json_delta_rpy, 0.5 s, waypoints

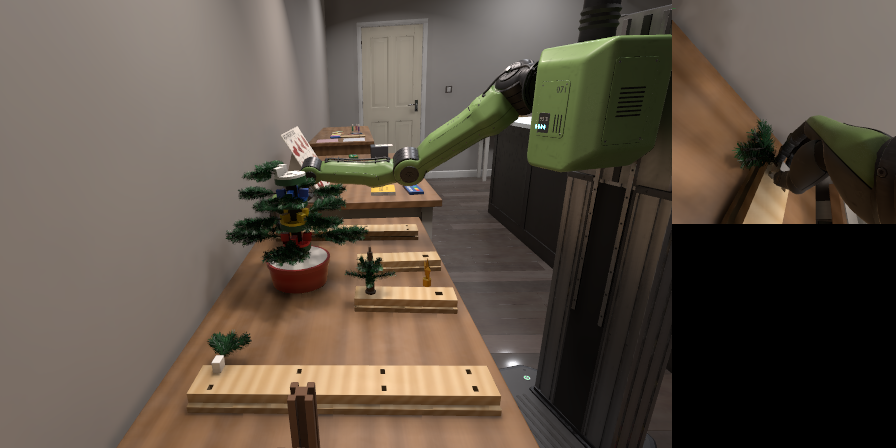R 657 -509 780, -7 -35 -93, 96 -29 4, 9, tips 15 36 124, 23 60 125, 6 60 125, -10 41 61. Base. Camera 721 674 1170, -19 -93 -32, -98 21 -5

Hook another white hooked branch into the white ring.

{"arm": {"position": {"x": 6.8, "y": 4.2, "z": 50.0}, "rotation": {"roll": -1.1, "pitch": -0.4, "yaw": 0.5}, "grip": 0.00, "thumb": {"thumb_x": 1.8, "thumb_y": 21.0, "thumb_z": -8.5}, "index": {"index_x": -0.9, "index_y": -10.0, "index_z": -2.9}, "middle": {"middle_x": -0.5, "middle_y": -10.2, "middle_z": -4.8}, "ring": {"ring_x": 0.0, "ring_y": 0.5, "ring_z": -3.2}}}
